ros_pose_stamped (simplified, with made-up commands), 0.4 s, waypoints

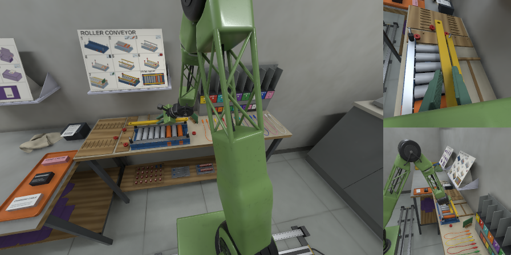R 679 304 121, 33 73 -60, 88 -1 47, 22. Base. Camera 23 182 627, 74 -11 -66, -15 -99 0
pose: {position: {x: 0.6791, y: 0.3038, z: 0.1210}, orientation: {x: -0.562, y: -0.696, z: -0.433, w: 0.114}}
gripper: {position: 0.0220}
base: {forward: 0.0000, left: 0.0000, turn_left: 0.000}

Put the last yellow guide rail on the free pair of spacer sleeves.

pose: {position: {x: 0.6043, y: 0.3040, z: 0.1087}, orientation: {x: -0.561, y: -0.697, z: -0.431, w: 0.116}}
gripper: {position: 0.0124}
base: {forward: -0.0001, left: 0.0000, turn_left: 0.000}
